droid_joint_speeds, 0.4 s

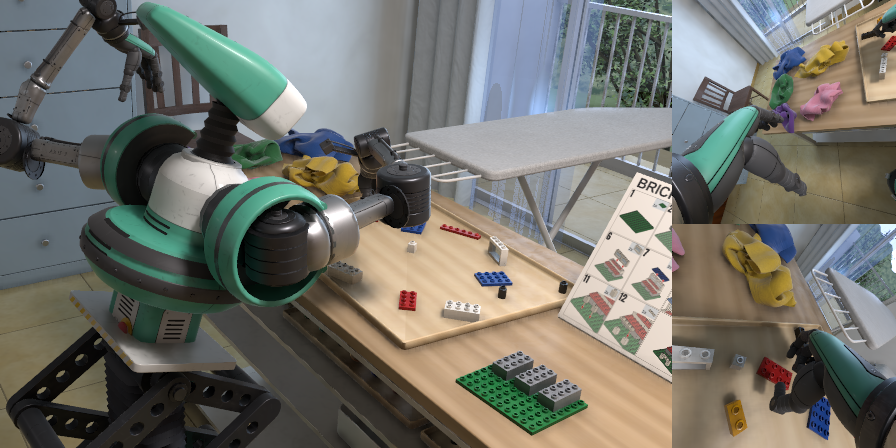R joints 111 -3 -94 62 78 -55 29, 618 190 29, 0 0 -100, 75 67 0, 26, tips 16 18 106, 16 75 107, 6 44 74, -10 40 66, -21 39 59. L joints 115 133 -33 124 111 -109 21, 196 471 289, -2 0 -100, -90 -43 2, 96, tips 15 12 123, 21 -106 124, 4 -106 125, -13 -107 122, -28 -104 102. Torso joints 117. Base. Camera -512 -1130 719, 57 72 -39, 80 -60 5

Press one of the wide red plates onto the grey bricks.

[-0.03, -0.01, 0.00, -0.02, 0.02, 0.00, -0.06, 0.73, 0.000, 0.000, 0.000, 0.000, 0.000, 0.000, 0.000, 0.000, 0.000, 0.000, 0.000, 0.000, 0.000, 0.000, 0.000, 0.00, 0.00, 0.00, 0.00, 0.00, 0.00, 0.00, 0.00, 0.000, 0.000, 0.000, 0.000, 0.000, 0.000, 0.000, 0.000, 0.000, 0.000, 0.000, 0.000, 0.000, 0.000, 0.000, 0.000, 0.000, 0.000, 0.000]
